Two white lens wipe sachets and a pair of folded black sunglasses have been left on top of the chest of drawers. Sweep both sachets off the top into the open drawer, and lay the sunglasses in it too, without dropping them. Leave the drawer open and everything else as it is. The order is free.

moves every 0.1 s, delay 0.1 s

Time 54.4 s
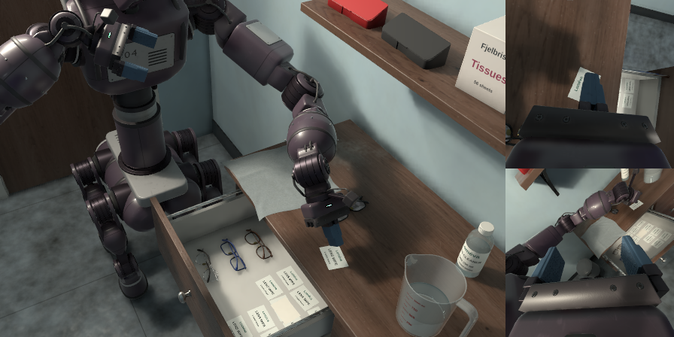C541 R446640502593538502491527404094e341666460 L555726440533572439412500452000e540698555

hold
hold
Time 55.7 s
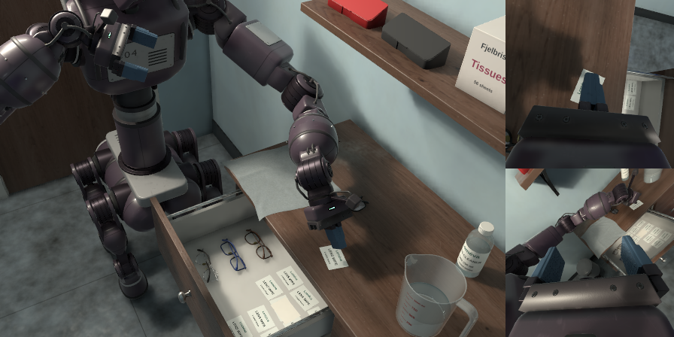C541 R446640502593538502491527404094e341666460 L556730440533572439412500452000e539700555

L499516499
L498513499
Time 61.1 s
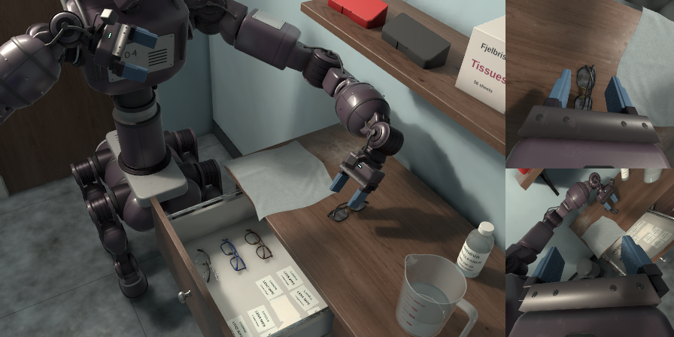C541 R446640502593538502491527404094e341666460 L562725477449579465445500583058e555689574

L500500500
L498505499
L495514496
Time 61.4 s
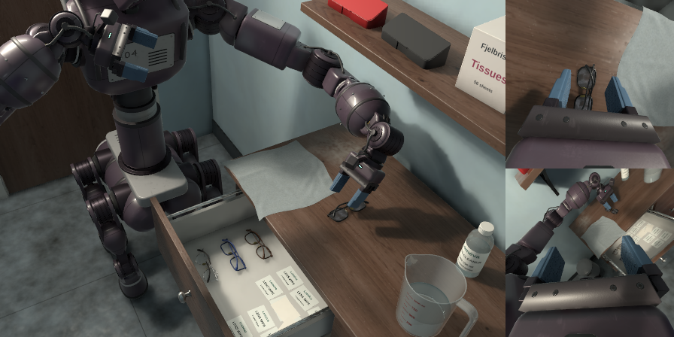C541 R446640502593538502491527404094e341666460 L562725477449579466444500583058e555689574

L493521495500500500497
L495521496
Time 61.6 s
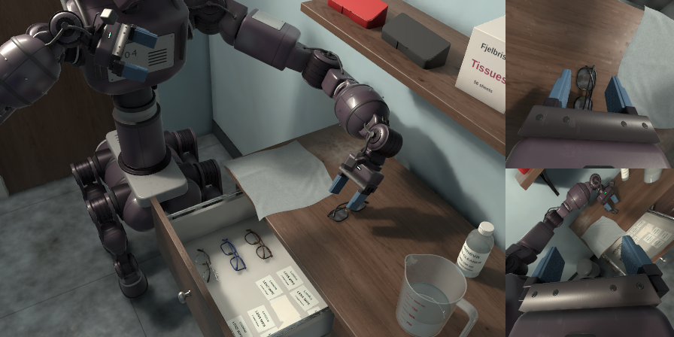C541 R446640502593538502491527404094e341666460 L561727476449579465444500583058e554690573

L498518499
L498516500
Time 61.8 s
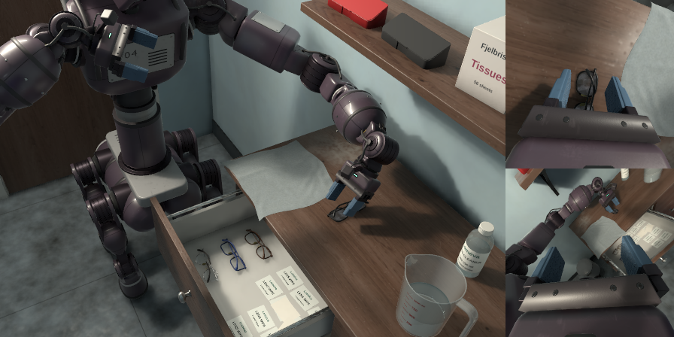C541 R446640502592538502491527404094e341666460 L560732475449579466444500583058e553692572

L499512500500500500497
hold
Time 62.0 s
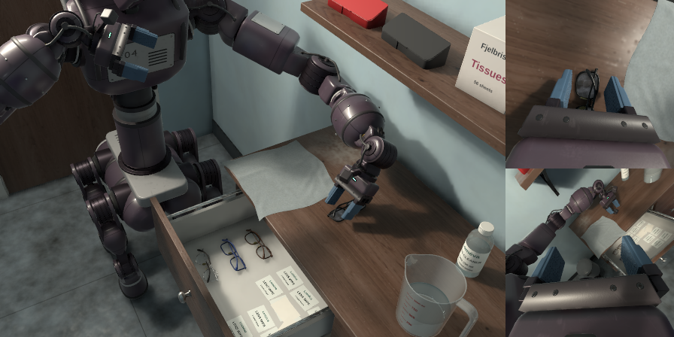C541 R446640502593538502491527404094e341666460 L560735475449579466444500583055e552694572

L501501500500500500497
L500501500
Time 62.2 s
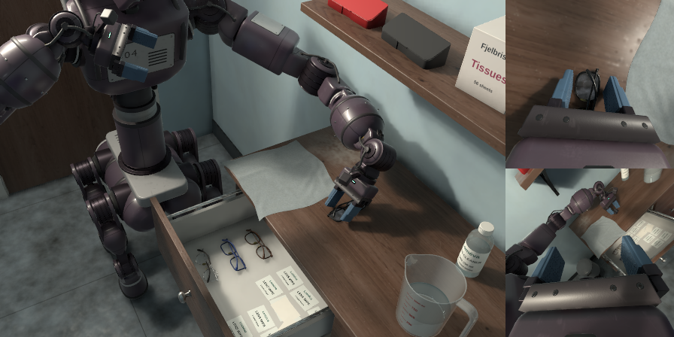C541 R446640502593538502491527404094e341666460 L559737475449579465444500583051e552694572

L500501500501500500497
hold
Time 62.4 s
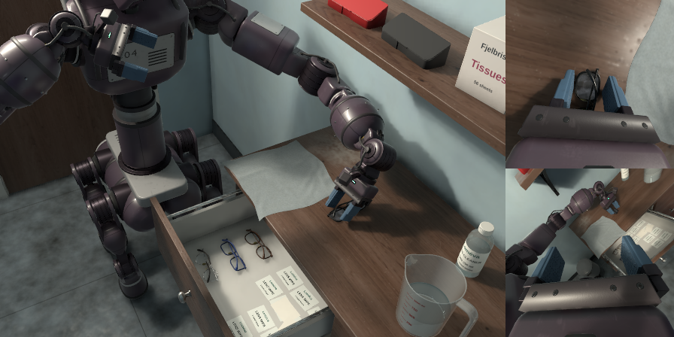C541 R446640502593538502491527404094e341666460 L560737475449579465444500583048e552694572

L500501500500500500497
hold
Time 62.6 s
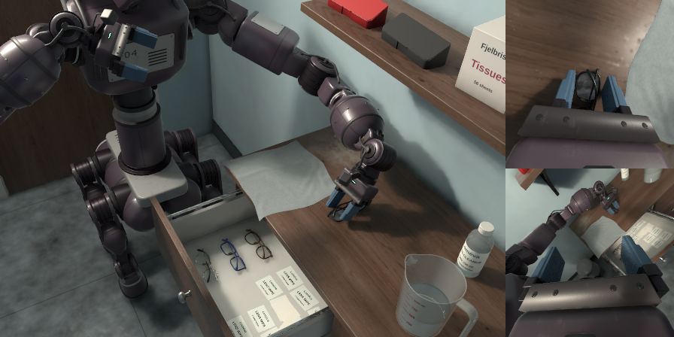C541 R446640502593538502491527404094e341666460 L560737475449579466444500583045e552694572

L500501500500500500497
hold
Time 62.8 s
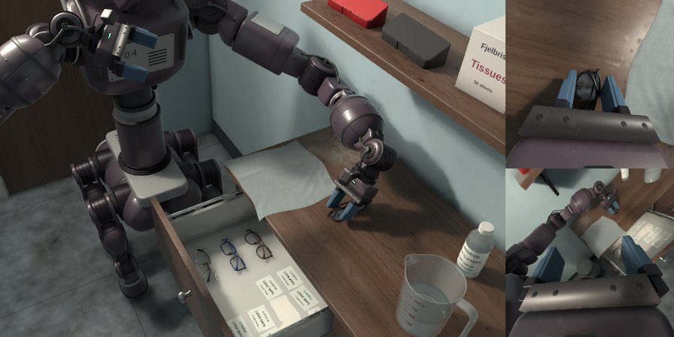C541 R446640502593538502491527404094e341666460 L560737475449579465444501583042e552694572

L500501500501500500497
hold
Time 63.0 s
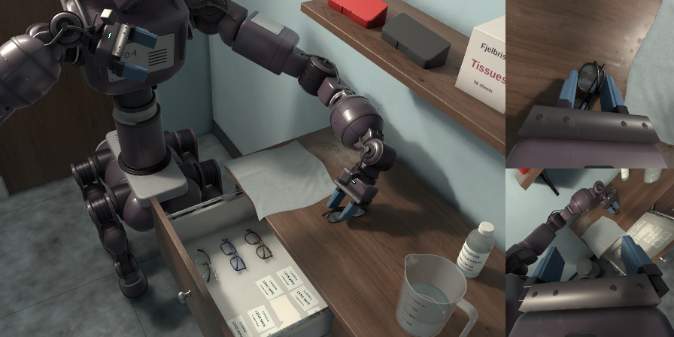C541 R446640502593538502491527404094e341666460 L560737475449579465444501583039e552694572

L499501501500500500497
hold
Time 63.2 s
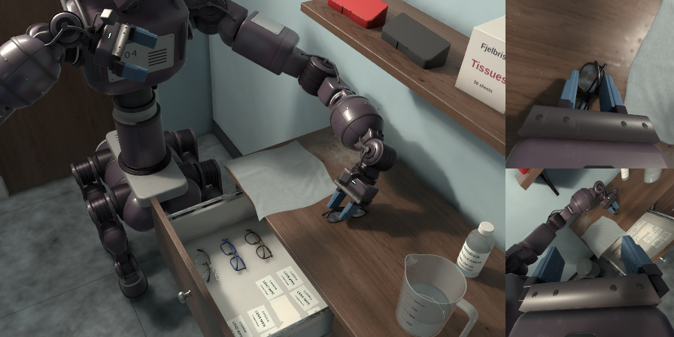C541 R446640502593538502491527404094e341666460 L560737475449579466444500583036e552694572

L500501500500500501497
hold
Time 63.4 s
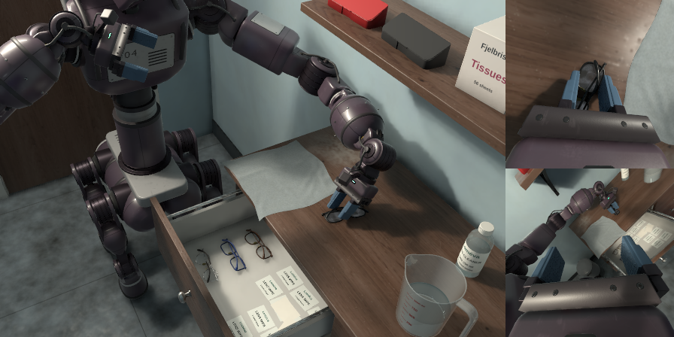C541 R446640502593538502491527404094e341666460 L560737475449579465444501583033e552694572

L500502499501500500497
hold
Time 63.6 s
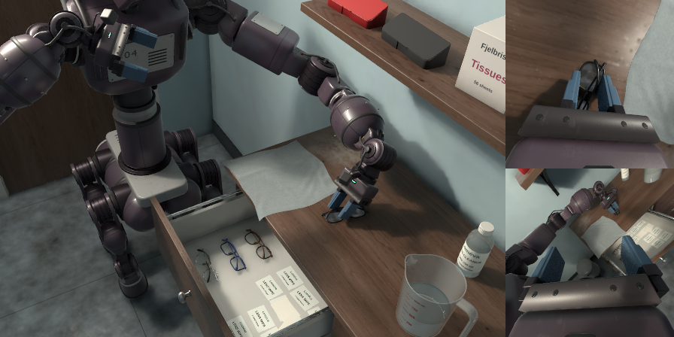C541 R446640502593538502491527404094e341666460 L560737475449579465444500583031e552694572

L499502500500500500497
hold
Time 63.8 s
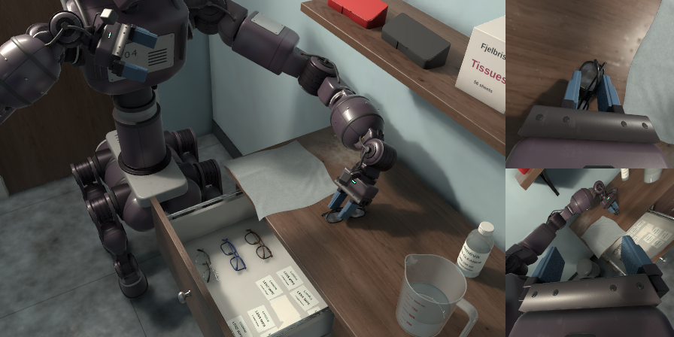C541 R446640502593538502491527404094e341666460 L560737475449579466444500583030e552694572

hold
L499502500500500500540
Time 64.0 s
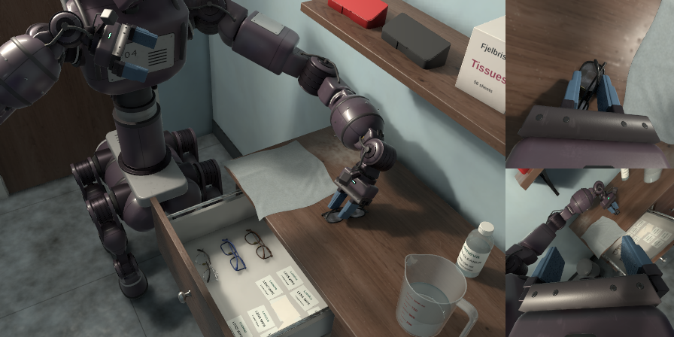C541 R446640502593538502491527404094e341666460 L560737475449579465444500583029e552694572

L499502500500500500540
L500502500500501500540
L500502500500501500540
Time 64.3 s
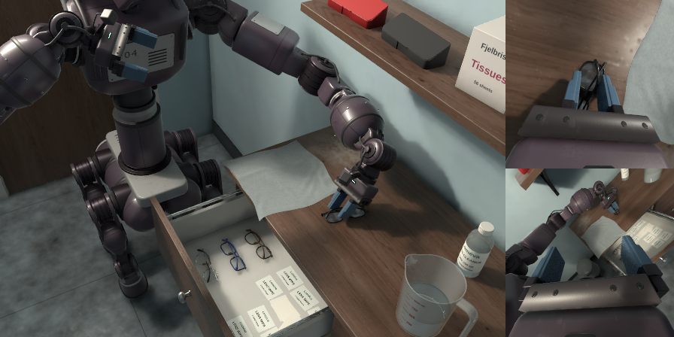C541 R446640502593538502491527404094e341666460 L560737475449579465444500583030e552694572

L500501499500500500500
hold
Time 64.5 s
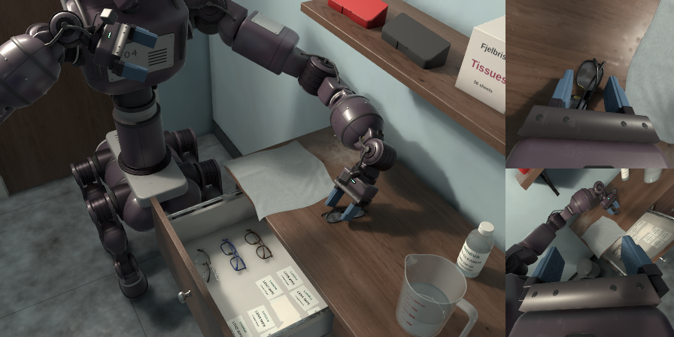C541 R446640502593538502491527404094e341666460 L560737476449579466445500583051e552694572

hold
hold
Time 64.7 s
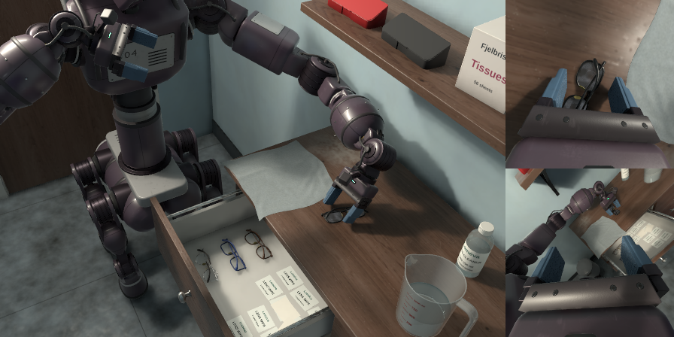C541 R446640502593538502491527404094e341666460 L560737475449579466445500583069e552694572

L501501499500501500500
L503499500501504499500
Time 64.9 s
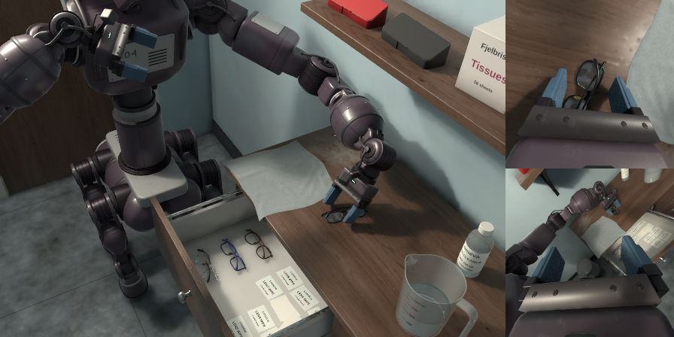C541 R446640502593538502491527404094e341666460 L560737475449579466445500583069e552694572

L507497501501508498500
L510495502501512498500
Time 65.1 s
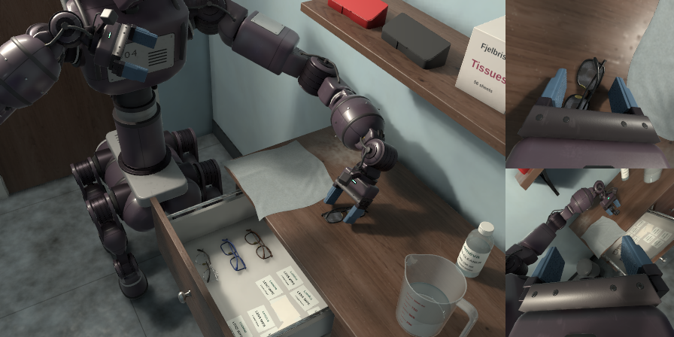C541 R446640502593538502491527404094e341666460 L560737475449580468448500585070e552694571

L510495503502513497500
L510498502502511497500
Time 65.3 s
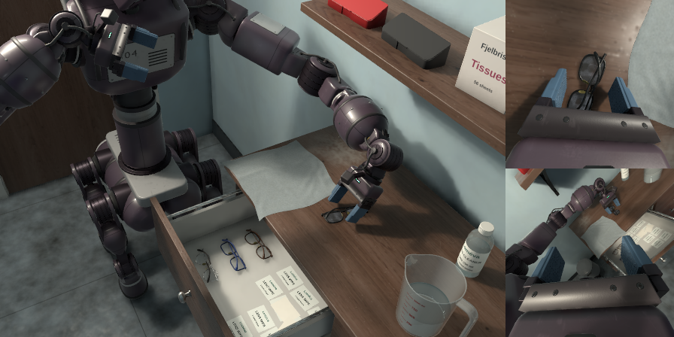C541 R446640502593538502491527404094e341666460 L563735476447581474456501590070e551692568

L510501502501509498500
L510504502501508498500
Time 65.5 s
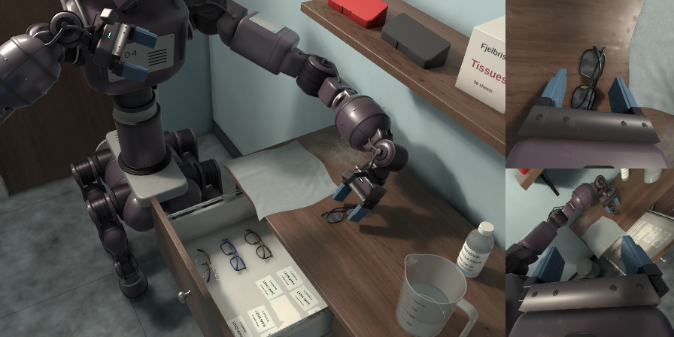C541 R446640502593538502491527404094e341666460 L565735477447582479463500593070e550689564

L509506502501507498500
L508506502501507498500
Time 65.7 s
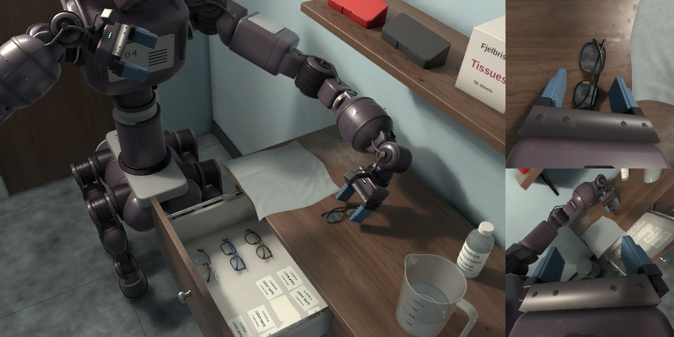C541 R446640502592538502491527404094e341666460 L567736477447583482469500595070e548688561

L507506502501506499500
hold
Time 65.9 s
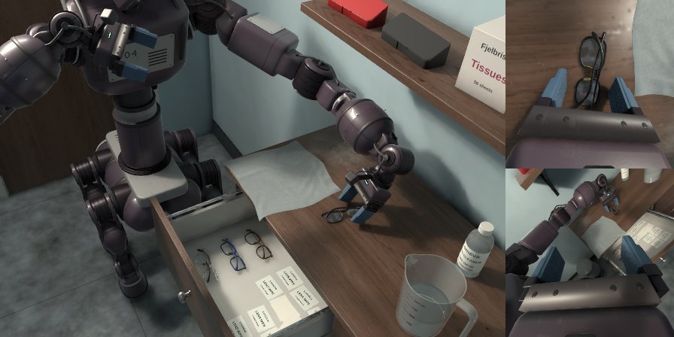C541 R446640502593538502491527404094e341666460 L568737477447583485474500596070e547687557

L502503501
hold
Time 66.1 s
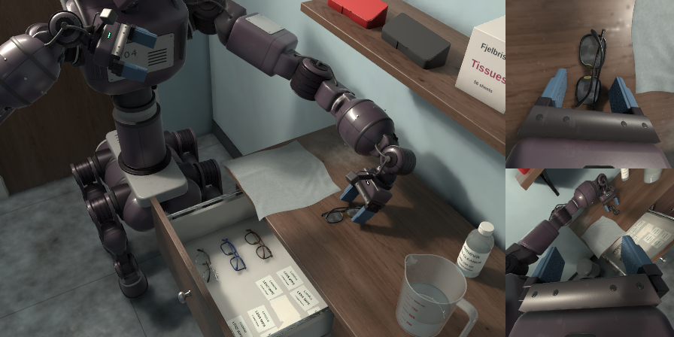C541 R446640502593538502491527404094e341666460 L569737477447583486475500597070e545686555

hold
L502502501501499499497
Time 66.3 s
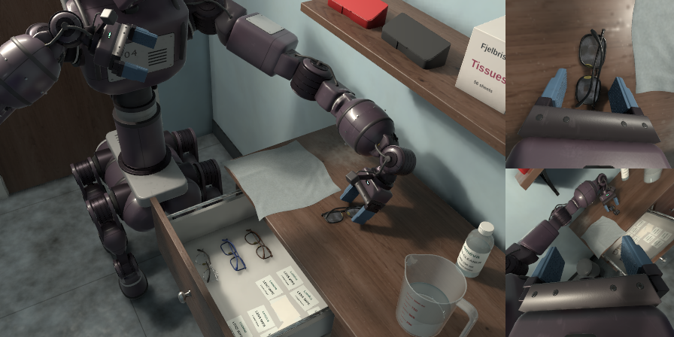C541 R446640502593538502491527404094e341666460 L569737477447583486475501597070e545686555

L502501501
hold
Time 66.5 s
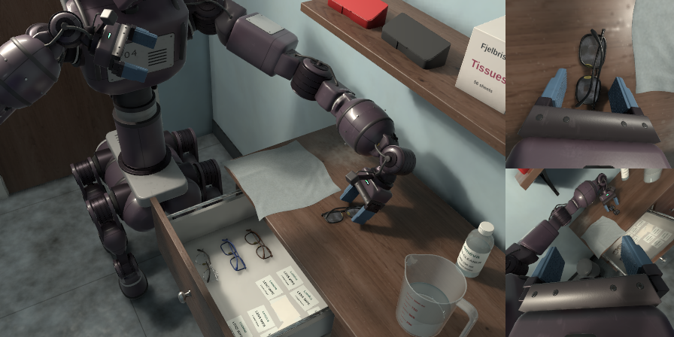C541 R446640502593538502491527404094e341666460 L569737477447584486475501597070e545686555

hold
L501501500500499500497
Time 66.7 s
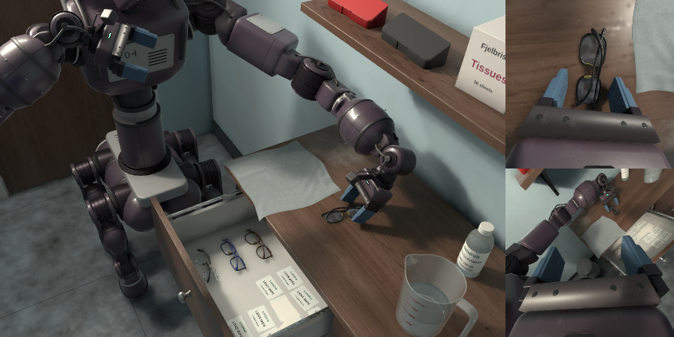C541 R446640502593538502491527404094e341666460 L569737477447584486475500597067e546686555

hold
L500500501501500500497
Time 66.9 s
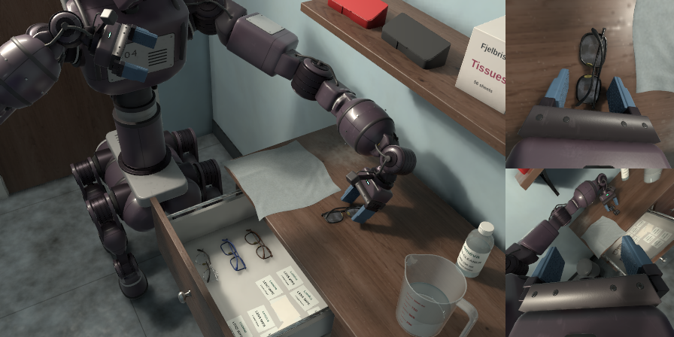C541 R446640502593538502491527404094e341666460 L569737477447584486475501597064e546686555

L500500501501500500500
L500501500500500500497
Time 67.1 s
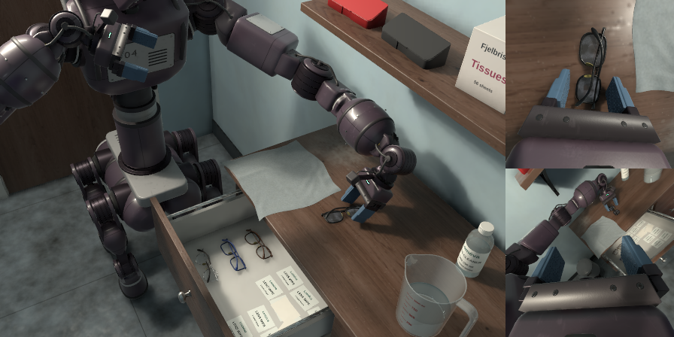C541 R446640502593538502491527404094e341666460 L569737478447584486475500597061e546686555

hold
L500501500500500500497
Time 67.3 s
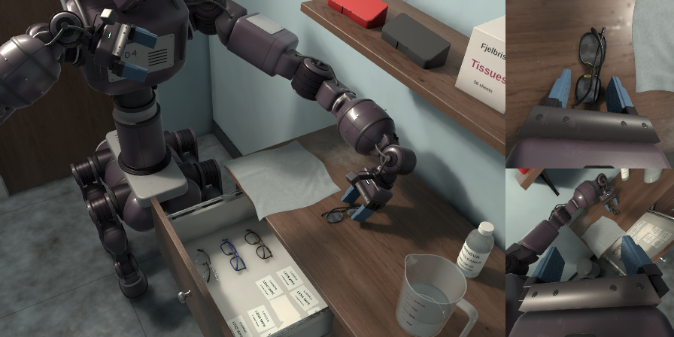C541 R446640502593538502491527404094e341666460 L569737478447584486475501597058e546686555

hold
L500500500501500500497
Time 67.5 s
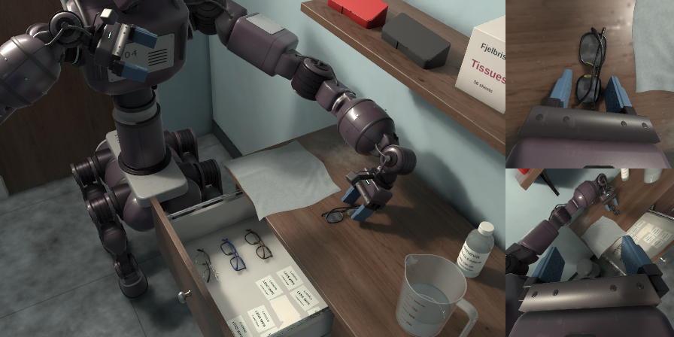C541 R446640502593538502491527404094e341666460 L569737478447584486475501597055e546686555

hold
L500501500500500500497
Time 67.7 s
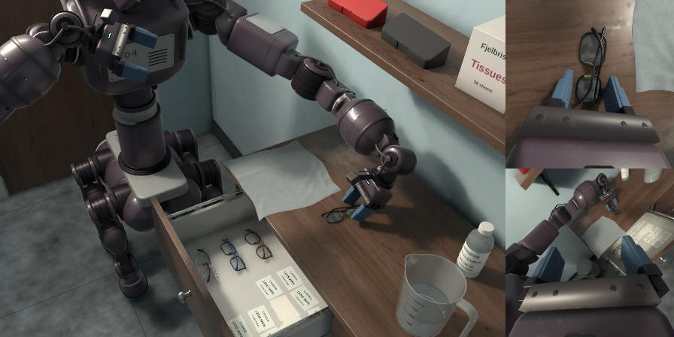C541 R446640502593538502491527404094e341666460 L569737478447584486475500597052e545686555

hold
L500501500500500500497
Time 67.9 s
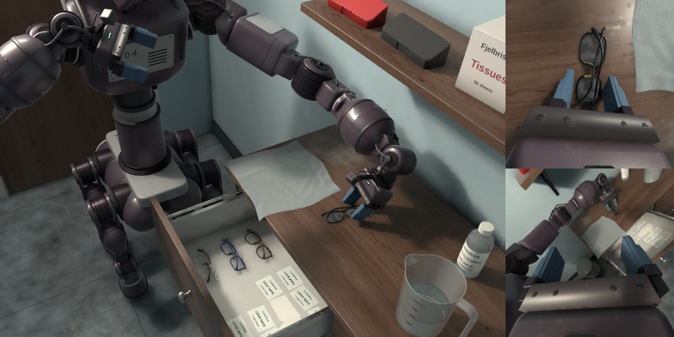C541 R446640502593538502491527404094e341666460 L569737478447584486475500597049e545686555

hold
L499500500500500500497
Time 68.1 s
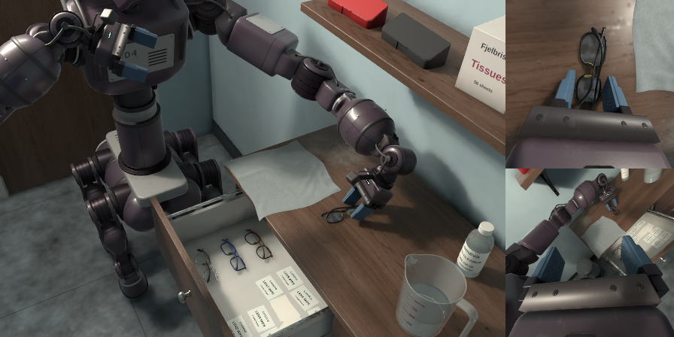C541 R446640502593538502491527404094e341666460 L569737478447584486475500597045e545686555

hold
L500500500500500500497
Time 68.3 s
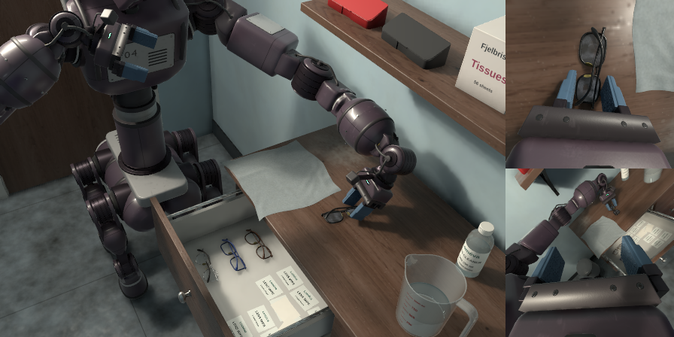C541 R446640502592538502491527404094e341666460 L569737478447584486475501597043e546686555

hold
hold
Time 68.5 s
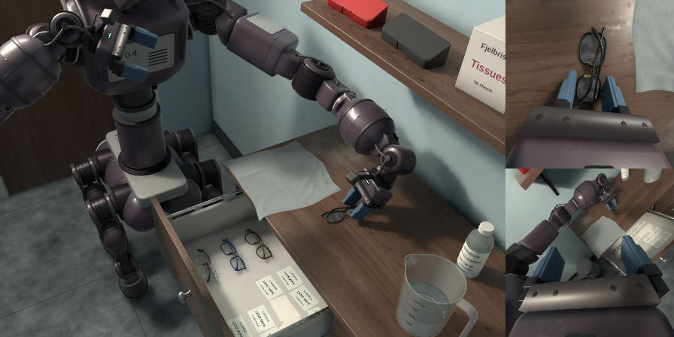C541 R446640502593538502491527404094e341666460 L569737478448584486475501597042e546686556

L500489499500496500500
L498477499500492500500
